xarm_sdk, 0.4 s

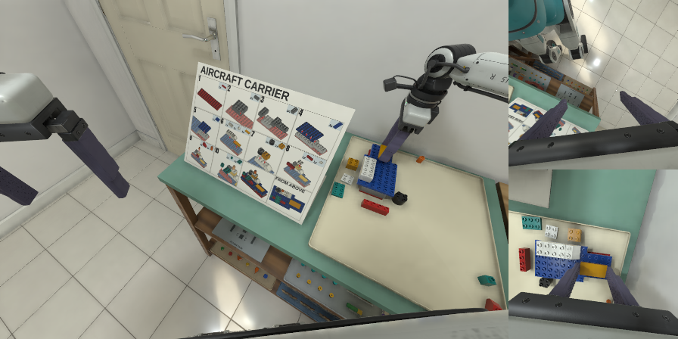R 550 -452 60, 0 0 -100, 83 -56 0, 63. L 340 250 244, 0 0 -100, 0 100 0, 128. Base. Camera 146 -7 498, 64 -6 -77, -9 -100 0
right.set_servo_cartesian([550.0, -451.9, 60.3, -180.0, -0.1, 56.0])
right.set_gripper_position(418)
left.set_servo_cartesian([339.7, 250.1, 243.6, -180.0, 0.1, -179.9])
left.set_gripper_position(850)
base.move(0.0, 0.0, 0.0)

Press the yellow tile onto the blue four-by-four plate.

right.set_servo_cartesian([548.9, -449.5, 58.9, -180.0, -0.1, 56.0])
right.set_gripper_position(344)
left.set_servo_cartesian([339.7, 250.3, 243.6, -180.0, 0.0, -179.9])
